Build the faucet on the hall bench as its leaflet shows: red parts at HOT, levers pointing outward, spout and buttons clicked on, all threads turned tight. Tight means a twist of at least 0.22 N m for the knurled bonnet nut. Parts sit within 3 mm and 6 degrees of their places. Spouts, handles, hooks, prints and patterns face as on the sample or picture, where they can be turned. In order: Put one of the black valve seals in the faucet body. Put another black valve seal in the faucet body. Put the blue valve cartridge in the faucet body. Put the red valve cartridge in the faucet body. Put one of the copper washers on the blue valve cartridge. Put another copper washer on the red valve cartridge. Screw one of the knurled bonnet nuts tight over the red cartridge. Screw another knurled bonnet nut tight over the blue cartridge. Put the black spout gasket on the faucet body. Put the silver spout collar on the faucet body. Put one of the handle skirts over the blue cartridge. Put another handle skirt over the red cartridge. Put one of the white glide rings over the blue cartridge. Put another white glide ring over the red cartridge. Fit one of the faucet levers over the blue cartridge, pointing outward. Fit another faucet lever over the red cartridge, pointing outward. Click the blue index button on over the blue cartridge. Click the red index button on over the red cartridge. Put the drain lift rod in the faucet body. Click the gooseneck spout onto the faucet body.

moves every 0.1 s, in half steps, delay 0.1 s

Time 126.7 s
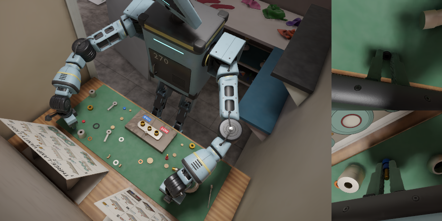C554 R392759396500600500432500573011e409681467 L530763304500600500582500442016e584679351

R500476500 L493472515
R500472500 L484466542
R502478501 L472472572
R500488500 L462476592
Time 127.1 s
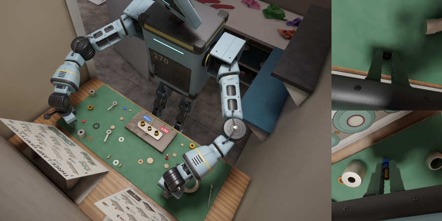C554 R392754396500600500432500573011e408679469 L527757313500600500582500442016e588676351

L458476599e508486498
R500500500 L459480601e498488496
L459480601e490492496
L459480601
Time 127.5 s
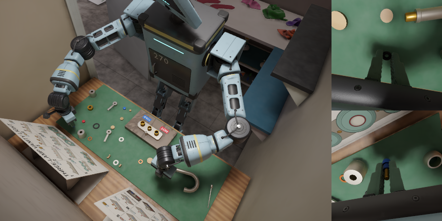C554 R392754396500600501432500573011e408678469 L518752335501600500582499442016e589674350

L457478600
L459480601
L459480601
L457478600e451500503
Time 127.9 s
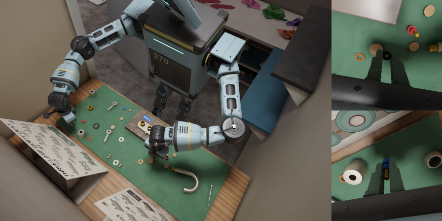C554 R392753396500600500432500573011e408678469 L510748354501600500582499442016e585674350

L457480600e446498504
L459480601
L461480603
L459478601
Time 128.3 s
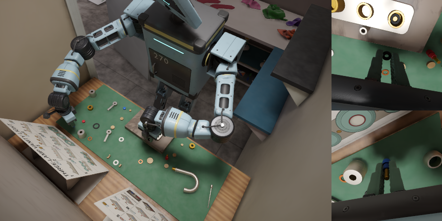C554 R392754396500600500432500573011e408678469 L501744375501600500582499442016e574675351

L458480599
L463484587
L470492571e444502519
L483506543
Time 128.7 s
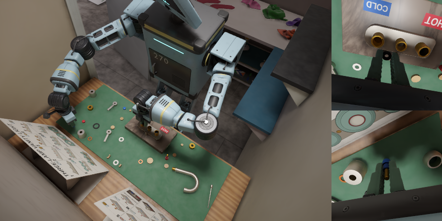C554 R392754396500600500432500573011e408678469 L492740395501600500582499442016e559677355

L492516521
L499514506
hold
hold
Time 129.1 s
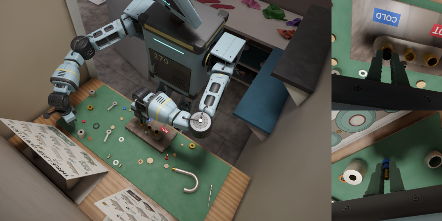C554 R392753396500600500432500573011e408678469 L491742399501600500582499442016e554678357

hold
L500508500
L501514498
L501516498
L498512499
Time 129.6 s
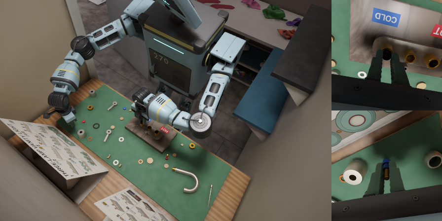C554 R392754396500600500432500573011e408678469 L491744399501600500582499442016e554679357

L498508499
L500506500
hold
hold
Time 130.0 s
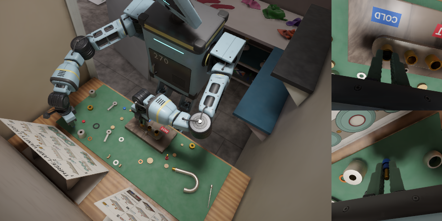C554 R392753396500600500432500573011e408678469 L491746399501600500582499442016e554680358

hold
L500502500500500500510
hold
hold
hold
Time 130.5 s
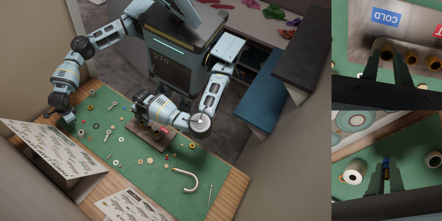C554 R392754396500600500432500573011e408678469 L491746399501600500582499442026e554680358

R507498500 L501492498
R519496500 L506480494
R541492502 L520476475
R569488502 L541486445
R589484503 L559496423
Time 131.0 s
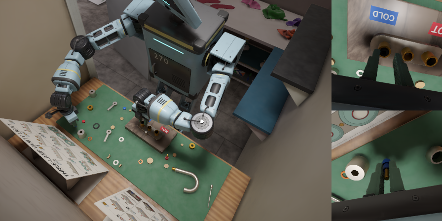C554 R396753396500600500432500573011e407678470 L493743397501600500582499442026e557678356

R599480502 L567502414e592480472
R602480502e499494497 L571504412e595478479
R602482502e504494490 L571506412e593482487
R602480502e507496485 L569506411e590484494
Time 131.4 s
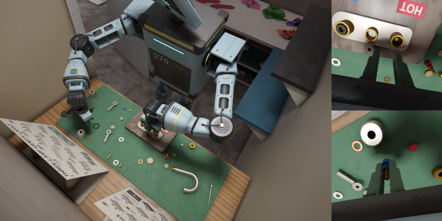C554 R417749397500600500432499573011e406678472 L506742379500600500582500442026e576675351

R604482503e510502480 L568506413e585484498
R602480502e513502475 L564506419
R602482502e517504468 L555510430
R602482502e519504465 L538514450
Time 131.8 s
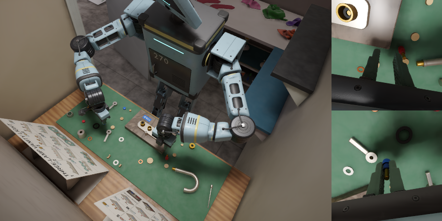C554 R442744398500600500432500573011e409678465 L522744360500600501582500442026e597671351

R604482503e524506461 L520520475
R602480502e529504457 L508518491
R601480503e533504454 L502510497
R601482503e538506450
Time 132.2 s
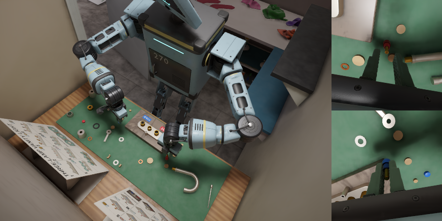C554 R461740398500600500432500573011e414678459 L526747354500600500582500442026e600671351

R602482502e543506449
R593484501e544504452
R577490500
R555504503
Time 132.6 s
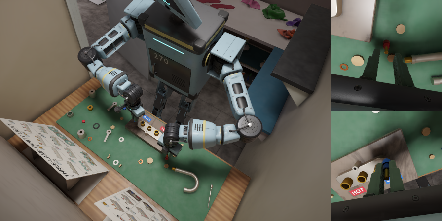C554 R484736399500600500432499573011e425680446 L526747354500600500582500442026e600672351

R528514501
R509516501
hold
hold
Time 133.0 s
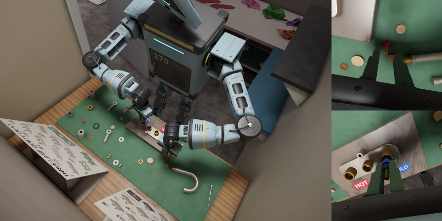C554 R490738399500600501432499573011e427681444 L526748354500600500582500442026e600672351

hold
hold
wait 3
R500504500498500499500 L499514502
R500508500 L499530502
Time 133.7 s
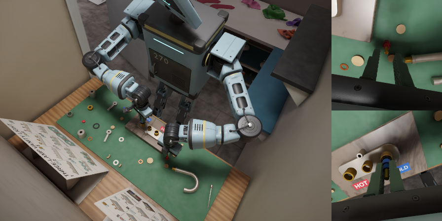C554 R490739399500600500432500573011e427682444 L526748354500600500582500442026e599672351

R500512500 L500544500501500498500
R500510500 L500548500
R502508501 L500540500
R502508501 L500526500
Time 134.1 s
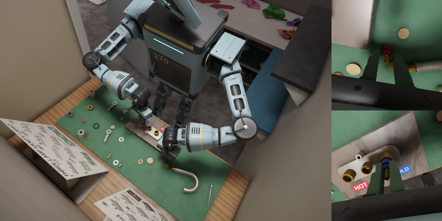C554 R490741399500600500432500573011e427683445 L526758355501600501582500442026e597677352

L500512500
hold
hold
L500500500500500500474
hold
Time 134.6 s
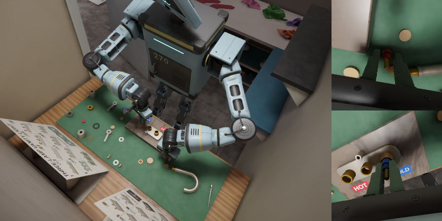C554 R490741399500600500432500573011e427683445 L526759355501600501582500442026e597677352

hold
hold
hold
hold
R500508500 L500488500
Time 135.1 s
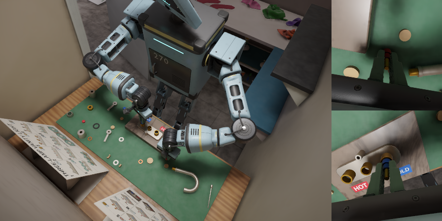C554 R490741399500600500432500573011e427683445 L526759355501600501582499442011e597677352

R500516500 L500476500
R500520500 L498472499
R500522500 L500478500500500500500
L501486498
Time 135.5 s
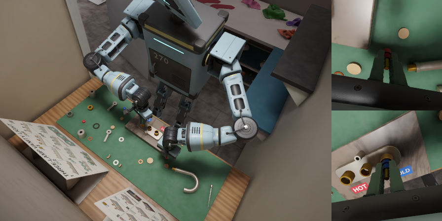C554 R490743399500600500432501573011e428684445 L526754355501600501582500442011e598675352

hold
hold
L498500499
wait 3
L499500497
hold
hold
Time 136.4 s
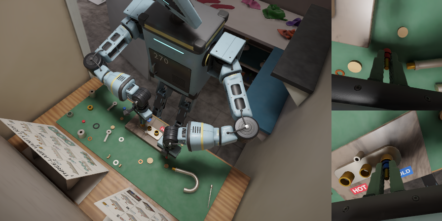C554 R490743399500600500432500573011e428684445 L526754355501600501582500442011e598675352

hold
R497520501
R497528501
R498532499
R500534500
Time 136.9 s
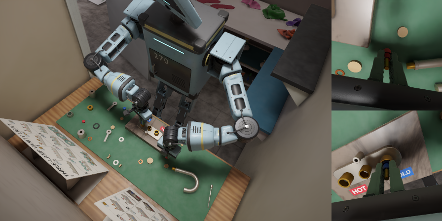C554 R490745399501600500432501573011e428685445 L526754355501600501582500442011e598675352

hold
hold
hold
hold
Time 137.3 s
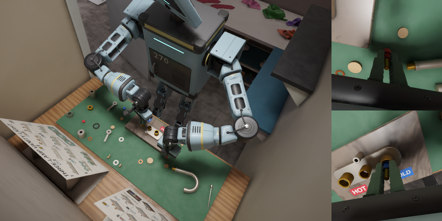C554 R490745399500600499432501573011e428685445 L526754355501600501582499442011e598675352

R498518499
R498504499
R498500499
R498500499498500499510
hold
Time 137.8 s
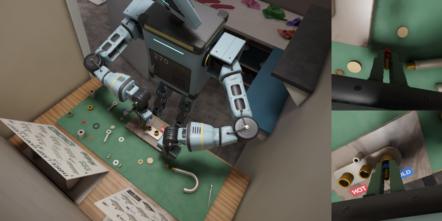C554 R490745399501600500432500573011e428685445 L526754354501600501582500442011e599675351

hold
hold
R500498500500500500515 L499500502
R496488500 L498490503
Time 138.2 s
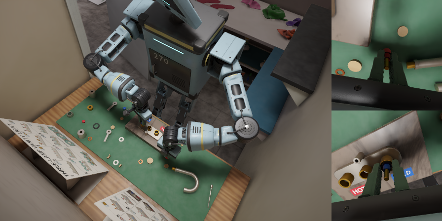C554 R490744399501600499432501573028e428685446 L526753354501600501582500442011e598675352

R485480498e490480501 L496478510
R457488490500508500500 L487466529
R425504480500516500500 L475460553e476486493
R406516477500520500500 L463462571e460490492
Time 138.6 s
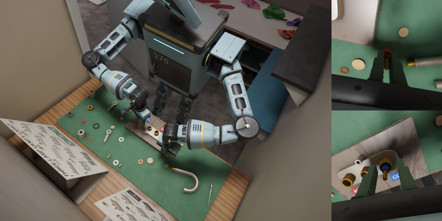C554 R485741398500600499433501575036e425682447 L525749357501600500582500442011e598673351

R398520475500522500500 L459464578e450494493
R399522473500522500500 L460464581
R398526475502520501500 L464466579
R399522473500520500500 L468474567
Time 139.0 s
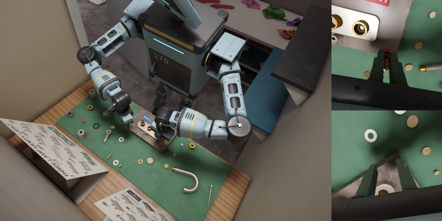C554 R465745392501600499446501584036e418682454 L517741373501600500582499442011e588672350

R399522473500522500500 L474486554
R398522475500522500500 L484502534
R399522473500522500500e495496504 L493514515
R401522474500522500500e499496497 L500514504
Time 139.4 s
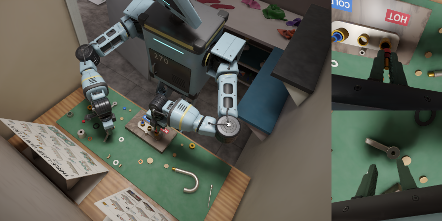C554 R443750387501600500460501592036e416683458 L511737384501600500582499442011e578673350

R404522474499520502500e506500490 L500506500
R417522479499516502500
R435524484500514500500
R461524490
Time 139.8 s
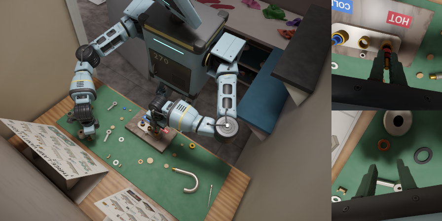C554 R421755381501600500475500597036e418683455 L511739385501600500582499442011e578674350

R484522495
R497514498499500502500
R500506500
hold
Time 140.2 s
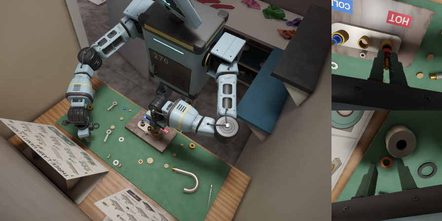C554 R417759380501600500477500597036e419684454 L511739385501600500582499442011e578674350

hold
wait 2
L502500501
hold
hold
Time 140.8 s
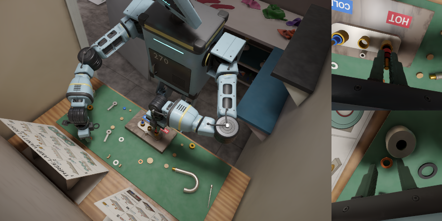C554 R417759380500600500477500597036e419684455 L511739385501600500582499442011e578674350

hold
L500506500
L500512500
L499514502
L499510502499500502500
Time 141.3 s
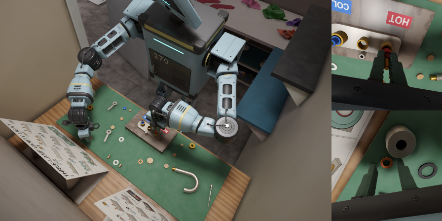C554 R417759380501600500477500597036e419684455 L511741385501600500582499442011e578675350

L500508500
L503506499
L500504500
L500502500
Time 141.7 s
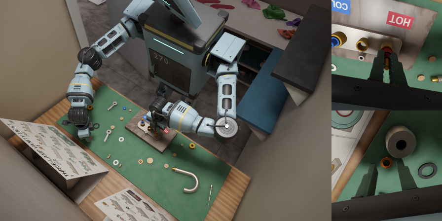C554 R417759380500600500477500597036e419684455 L511742385500600500582500442011e578676351

L500502500
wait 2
L500508500
L500516500
L500520500
L500522500
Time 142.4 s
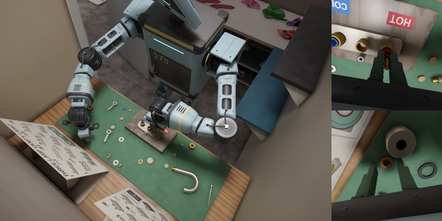C554 R417759380501600500477500597036e419684455 L511743385500600500582500442011e578676351

L500526500
L500526500
L500530500e499508502
L500536500
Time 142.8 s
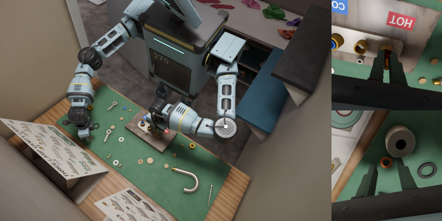C554 R418759380500600500477500597036e419684454 L511745385500600500582500442011e578677351

hold
hold
hold
hold
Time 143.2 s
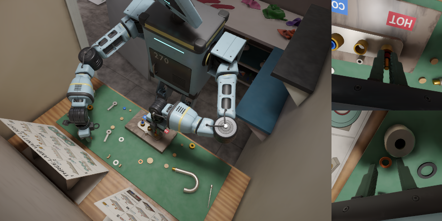C554 R418760380501600500477500597036e419684454 L511745385501600500582499442011e578677351

L500520500
L500504500500500500500
L500502500
L500502500499500502510
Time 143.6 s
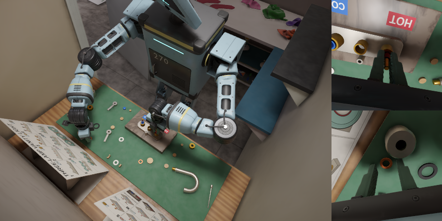C554 R417760380501600500477500597036e419685455 L511745385501600500582499442011e578677351

hold
L500502500500500500500
hold
R500504500 L498500499500500500515
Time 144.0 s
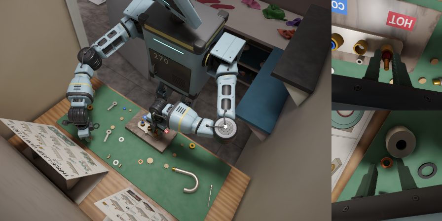C554 R417759380500600500477501597036e419684455 L511745385500600499582499442021e578677351

R502512501 L493504489
R502520501 L485508474
R500522500 L474516454
R498518499 L464522433
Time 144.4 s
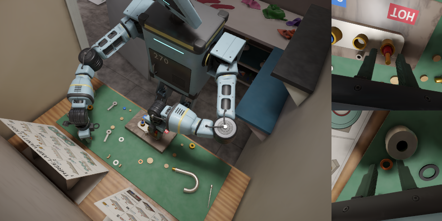C554 R417762380500600500477500597036e420685454 L508747379500600499582499442036e577677351

L456526419
R502504501500500500481 L454528415e470500503
L452528414500500500500e464500506
L455526416e460506508
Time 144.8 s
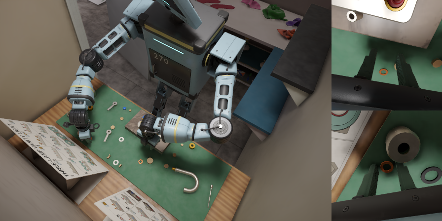C554 R417763380500600500477500597023e420686454 L498753362501600500582499442036e571678352

L461526427502500501500e463510510
L471530444
L482526468
L493524489
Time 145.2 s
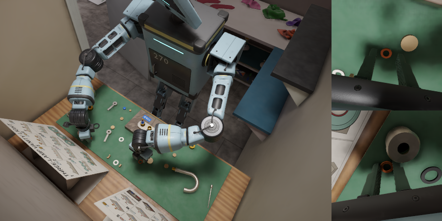C554 R417763380500600500477500597023e420686454 L492758349500600501582500442036e565679354

hold
hold
hold
hold
L500502500
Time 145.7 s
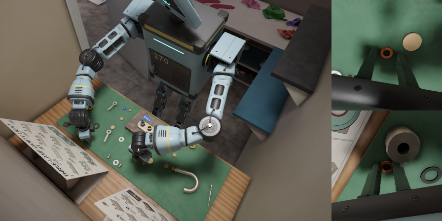C554 R417763380500600500477501597023e420686454 L491760349500600500582500442036e564681355

R502504501
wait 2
R500492500 L500510500
R500480500 L500518500499500497500
R500474500 L500518500
R500476500 L500514500500500500500
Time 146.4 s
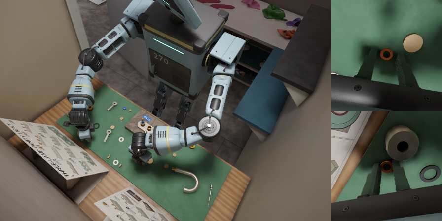C554 R417761380500600500477500597023e420685454 L491762349501600500582500442036e563682355

hold
R500496500
L500502500
L500502500500500500481
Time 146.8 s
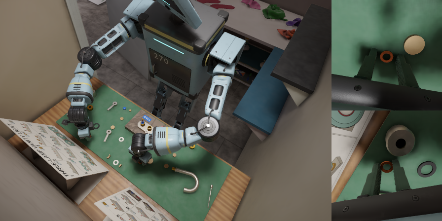C554 R418758380500600500477501597023e419684455 L491764349501600500582500442036e563683356

hold
hold
hold
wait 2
L499488502
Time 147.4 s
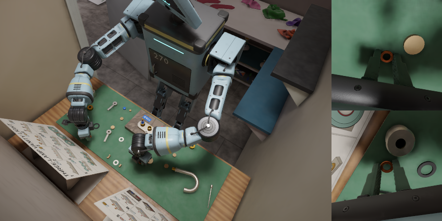C554 R417758380500600500477500597023e419684455 L491764349501600500582500442022e563683355

L501472506
L508446517
L520432533
L530432551e535462481
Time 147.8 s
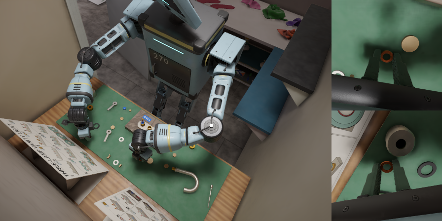C554 R417758380500600500477501597023e418684455 L493756351501600500582500442022e565680354

L538442568
R500500500 L543446578
L544448581
L544450581
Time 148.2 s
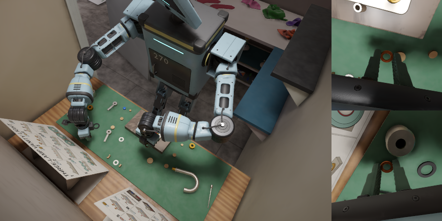C554 R417758380500600500477500597023e418684455 L502741368500600500582500442022e575673350

L542454577e518480494
L538462568
L531472557
L519494535
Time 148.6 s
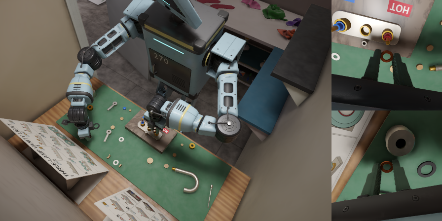C554 R417758380500600500477501597023e419684455 L510733383501600500582500442022e578670349

L508510514
L501512506
hold
L500502500
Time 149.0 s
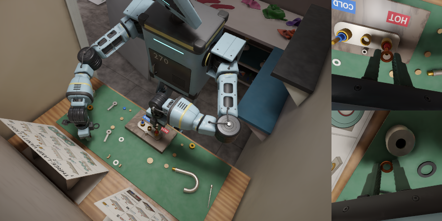C554 R417758380500600500477500597023e418684455 L511734385501600500582500442022e578671350

hold
L500502500
L500514500
L500528500
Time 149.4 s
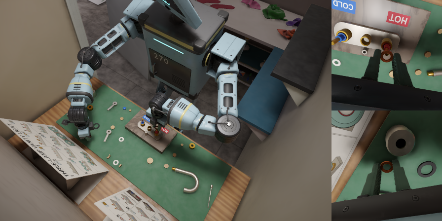C554 R417758380500600500477501597023e418684455 L511735385501600501582500442022e578672350

L500534500
L500530500
L502522501
L500512500
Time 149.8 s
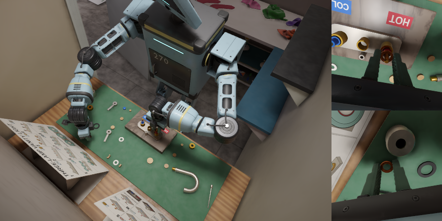C554 R417758380500600500477500597023e418684455 L511741385501600501582500442022e578675350

hold
L500502500
hold
hold
L500508500
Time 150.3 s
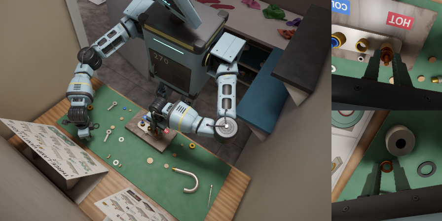C554 R417758380500600500477500597023e418684455 L511742385501600501582500442022e578675351

L500514500
L500516500
L500512500
hold
